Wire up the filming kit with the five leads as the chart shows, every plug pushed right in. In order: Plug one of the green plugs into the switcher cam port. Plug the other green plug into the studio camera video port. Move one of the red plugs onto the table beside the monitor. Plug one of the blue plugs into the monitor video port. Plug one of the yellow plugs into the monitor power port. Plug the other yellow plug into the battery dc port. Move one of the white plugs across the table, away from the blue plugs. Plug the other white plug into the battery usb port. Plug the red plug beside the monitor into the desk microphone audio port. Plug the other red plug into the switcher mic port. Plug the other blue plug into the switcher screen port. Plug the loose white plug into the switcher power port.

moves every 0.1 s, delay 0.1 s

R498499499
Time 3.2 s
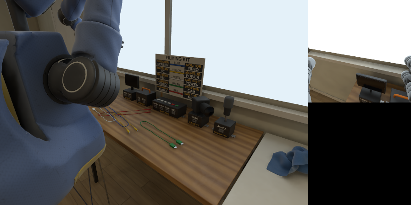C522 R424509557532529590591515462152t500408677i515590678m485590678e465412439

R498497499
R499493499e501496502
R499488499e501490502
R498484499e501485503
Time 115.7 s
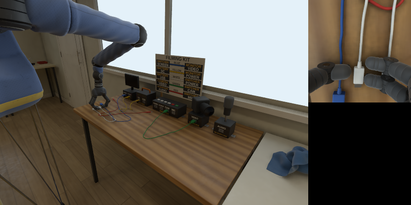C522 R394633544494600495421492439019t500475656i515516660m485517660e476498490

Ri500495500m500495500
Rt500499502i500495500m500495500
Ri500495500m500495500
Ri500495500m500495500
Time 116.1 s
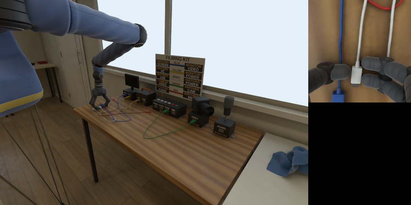C522 R394632544494600495421492439015t500475656i515511660m485513660e476498490

Ri500495500m500496500
Ri500495500m500501500
Rt500504501i500498499m500499499
Rt500511498i500494496m500494497
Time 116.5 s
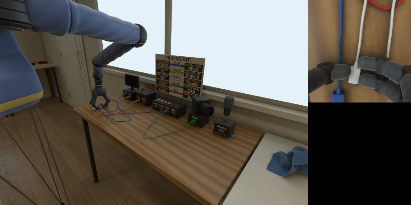C522 R394632544493600495421492439011t500475656i515506660m485510660e476499490

Rt500516495i500490493m500488494
Rt500517493i500488492m500487493
Rt500517493m500486493
Ri500488493
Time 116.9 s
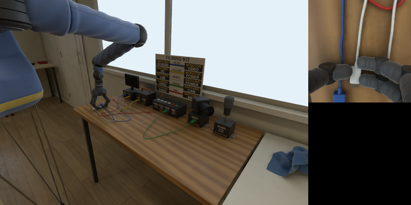C522 R394632544494600495421492439007t500477657i515505659m485510659e476498490

Rt500517493
hold
hold
R497504498
R497501498
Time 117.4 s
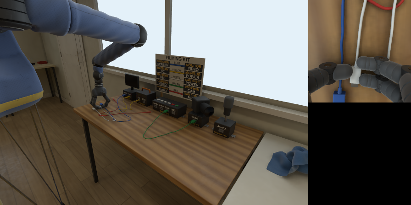C522 R394632544494600495421492439007t500478657i515505659m485510660e476498490

R497497498
R497488498t500518492i500487493m500485493e502492500
R498477498500499501500e505485499
R500466498505496503500e521479488
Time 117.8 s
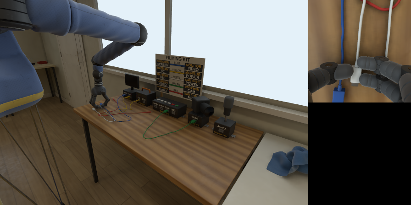C522 R393628544493600495422491438006t500479659i515505661m485510661e477495490

R504460496511493505500t500518490i500485491m500483491e533477478
R511460490516490506500e545472466
R515463486519487507500e553476454
R518468483519485506500
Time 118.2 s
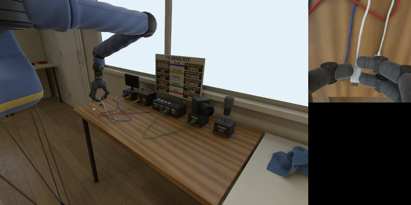C522 R398609540483597518434503425006t500479659i515505661m485510661e495483476

R521476482519484504500
R522484481519484502500
R523487480519484502500
R524488479520483499500
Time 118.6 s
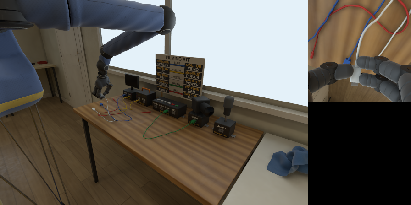C522 R406603533475590537451521415006t500479659i515505662m485510661e515483451

R525490477520482495500e537509432
R525491477520482492500e530509434
R525491479520482491500e528512430
R527492476519481488500e524511429
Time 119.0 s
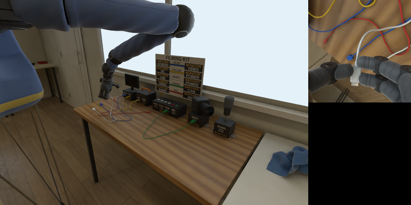C522 R417598524472579554479550416006t500479659i515505662m485510662e528486423

R530491473517480483500e519504434
R531492471516480480500e515501436
R531495470514479477500e513500438
R532499467511478474500e510498441
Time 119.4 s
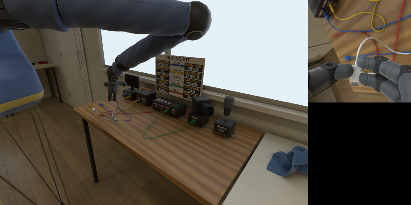C522 R431595512476573564521568430006t500479659i515505662m485510662e534487397

R532502466509478473500e507496444
R530507465507478472500e504498449
R528511464505478471500e503500452
R529513461500475468500
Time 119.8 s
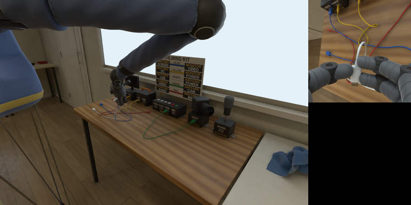C522 R445598496485575565568555452006t500479659i515505662m485510662e536486375

R531515457492471464500
R530519458484469465500
R529522462479469470500
R526526468475471476500e500490543
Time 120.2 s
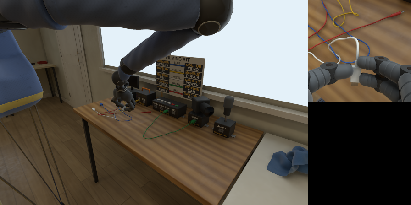C522 R458607478499589546599508487006t500479659i515505662m485510662e536481373

R521531475472474482500e497498562
R515533483472478488500
R508533492475483493500
R503531496481489495500
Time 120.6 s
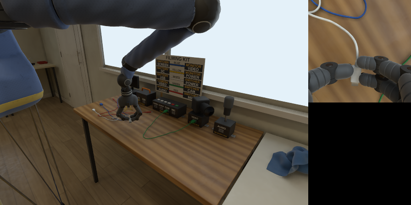C522 R466621468505599512597493522006t500479659i515505662m485510662e534481398

R500526499489495497500
R499519499495498499500
R498511499
R498506499
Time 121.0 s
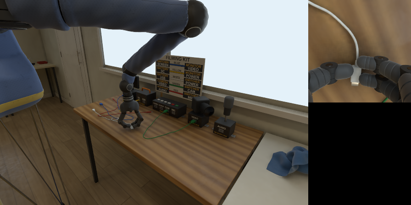C522 R466631468506600502596493528006t500479659i515505662m485510662e532485409

hold
hold
hold
Rt500519490m500483490
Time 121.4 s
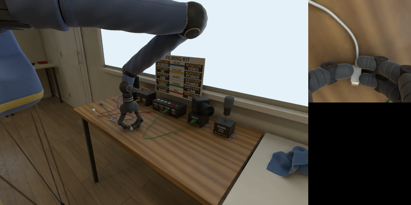C522 R466631468506600502596493528006t500479659i515505662m485510662e532486410

Rt500515491i500491492m500488492
Rt500506496i500506497m500501496
Rt500497500i500515498m500511498
Rt500494502m500512499
Rt500492502i500516500m500513500
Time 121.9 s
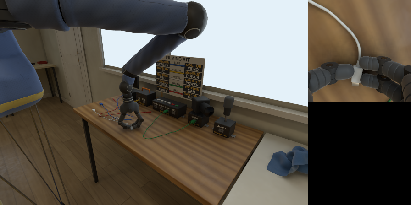C522 R466631468506600502596493528013t500479658i515514659m485516659e532486410

Rt500496500i500509501m500507501
Rt500500499i500505500
Ri500501500
hold
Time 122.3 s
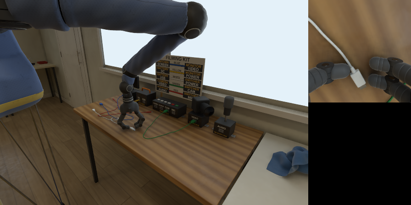C522 R466631468507600502596493528029t500474659i515525660m485525660e532486410

hold
R499495500
R499491500
R499482500
